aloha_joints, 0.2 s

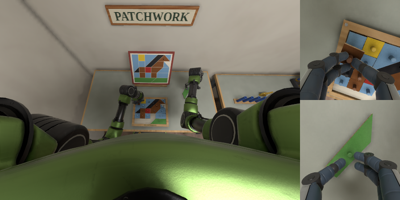R joints 15 10 89 -29 -82 -118, 519 -380 853, -3 12 -99, -22 97 12, 16, tips 0 -17 145, 12 16 146, -12 16 146. L joints -17 -11 114 29 -88 119, 384 91 874, -2 13 -99, 15 -98 -13, 2, tips 0 11 145, 12 -11 147, -12 -5 145. Torso joints 695. Base. Head -2 69. Camera 88 -3 1674, 36 -1 -93, -4 -100 0
[-0.291, -0.188, 1.996, 0.505, -1.540, 2.070, 0.01, 0.000, 0.011, 0.145, 0.012, -0.011, 0.147, -0.012, -0.005, 0.145, 0.265, 0.169, 1.545, -0.507, -1.439, -2.064, 0.12, 0.000, -0.017, 0.145, 0.012, 0.016, 0.146, -0.012, 0.016, 0.146, 0.695, 0.000, 0.000, 0.000, -0.037, 1.199]

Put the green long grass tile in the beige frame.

[-0.581, -0.266, 2.062, 0.407, -1.385, 2.350, 0.00, 0.000, 0.007, 0.143, 0.012, -0.005, 0.145, -0.012, -0.005, 0.145, 0.265, 0.170, 1.544, -0.507, -1.438, -2.064, 0.13, 0.000, -0.017, 0.145, 0.012, 0.016, 0.146, -0.012, 0.016, 0.147, 0.695, 0.000, 0.000, 0.000, -0.037, 1.199]
